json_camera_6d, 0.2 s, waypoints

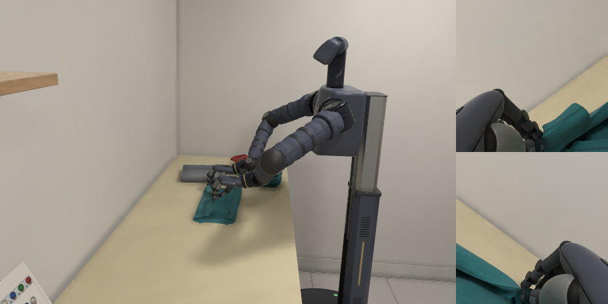R -88 155 2186, -58 77 26, -81 -59 -6, 0, tips 15 41 125, 21 55 127, 2 49 126, -13 47 121, -27 49 109. L -53 186 1874, -58 77 26, 81 59 6, 0, tips 15 -39 125, 21 -52 126, 6 -49 126, -12 -47 122, -28 -49 109. Base. Camera 726, 3 -97 -24
{"right": {"position": [-0.088, 0.155, 2.186], "rotation": [-0.108, 0.239, -0.965, -0.805, -0.590, -0.056], "gripper": 0.000, "thumb": [0.015, 0.041, 0.125], "index": [0.021, 0.055, 0.127], "middle": [0.002, 0.049, 0.126], "ring": [-0.013, 0.047, 0.121], "little": [-0.027, 0.049, 0.109]}, "left": {"position": [-0.053, 0.186, 1.874], "rotation": [0.104, -0.242, 0.965, 0.805, 0.590, 0.061], "gripper": 0.000, "thumb": [0.015, -0.039, 0.125], "index": [0.021, -0.052, 0.126], "middle": [0.006, -0.049, 0.126], "ring": [-0.012, -0.047, 0.122], "little": [-0.028, -0.049, 0.109]}, "base": [0.000, 0.000, 0.000]}

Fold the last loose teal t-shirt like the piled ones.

{"right": {"position": [-0.085, 0.158, 2.186], "rotation": [-0.107, 0.236, -0.966, -0.779, -0.624, -0.066], "gripper": 0.000, "thumb": [0.018, 0.075, 0.109], "index": [0.019, 0.035, 0.118], "middle": [0.005, 0.040, 0.121], "ring": [-0.013, 0.047, 0.122], "little": [-0.028, 0.049, 0.109]}, "left": {"position": [-0.039, 0.201, 1.877], "rotation": [0.104, -0.239, 0.966, 0.781, 0.620, 0.070], "gripper": 0.000, "thumb": [0.019, -0.073, 0.110], "index": [0.019, -0.034, 0.118], "middle": [0.005, -0.038, 0.120], "ring": [-0.012, -0.048, 0.122], "little": [-0.027, -0.049, 0.109]}, "base": [0.000, 0.000, 0.000]}
